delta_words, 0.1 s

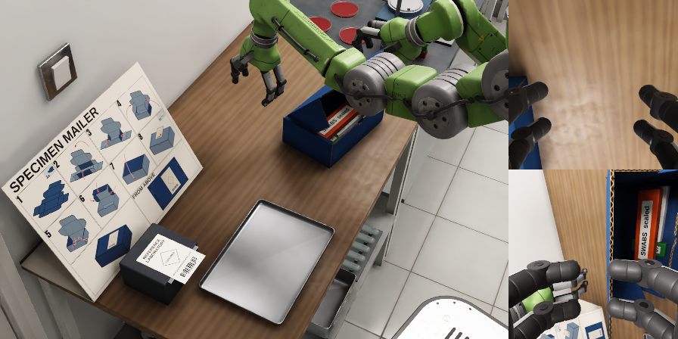R 249 869 1176, -52 72 46, 54 69 -48, 20, tips 19 -17 130, 18 19 130, -18 19 130, -18 -19 130. L 6 996 1230, -12 98 13, -74 -17 65, 80, tips 18 48 147, 18 -48 147, -18 -48 147, -18 47 147. Base. Camera 1129, 0 72 69, 100 0 0

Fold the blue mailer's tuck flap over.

R left 3 down 31 away 5 ccw 1 close 2t500500499i500499499m500499499r500501499 L right 14 down 2 away 13 tipaway 2 ccw 1 tipright 2 open 1t500499500i500500500m500500500r500500500 B500500500
